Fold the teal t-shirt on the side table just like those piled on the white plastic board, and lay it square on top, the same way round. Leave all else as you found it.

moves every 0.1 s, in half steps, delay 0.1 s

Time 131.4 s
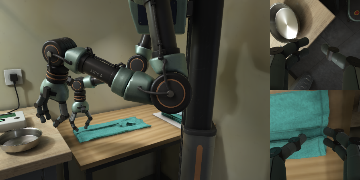C514 R429618514499600499413498451032t500475645i512524647m488524647e504532506 L433564409472594522588534467023t500520645i512481647m488481646e523532375

R500514502
R502514500
R502518500
R502520500
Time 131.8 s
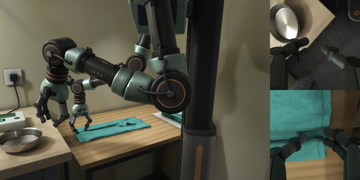C514 R429621514499600499413498451032t500475645i512524647m488524647e503532506 L433564409472594522588534467023t500520645i512481647m488481646e523532375

R502520500
R502516500
R502514500
hold
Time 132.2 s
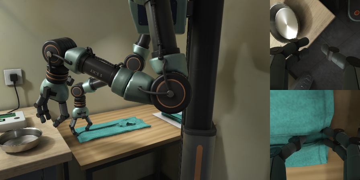C514 R428625514498600499413498451031t500475645i512523646m488523646e500531507 L433564409472594522588534467023t500520645i512481647m488481646e523532375

R504504500
hold
Ri500502501
Rt500504500i500497501m500497501
R508504503t500505500i500496501m500496501
R510504503t500505500
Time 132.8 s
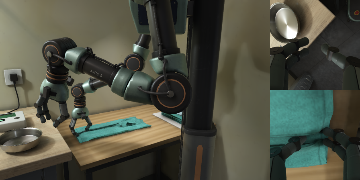C514 R428625514498600499413498451028t500476645i512522646m488522646e500531507 L433564409472594522588534467023t500520645i512481647m488481646e523532376

R511504505t500505500i500495500m500495500
R513504506t500505500i500495500m500495500
R513506506t500505500i500495500m500495500
R513504506t500505500i500495500m500495500
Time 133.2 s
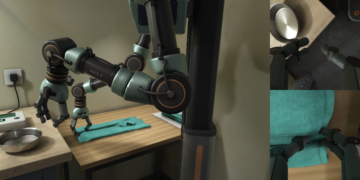C514 R429625515498600499413497451018t500482646i512517647m488517647e502532507 L433564409472594522588534467023t500520645i512481647m488481646e523532376

R515504506t500505500i500495500m500495500
R513504506t500505500i500495500m500495500
R513504506t500505500i500495500m500495500
R514506504t500506500i500495500m500495500
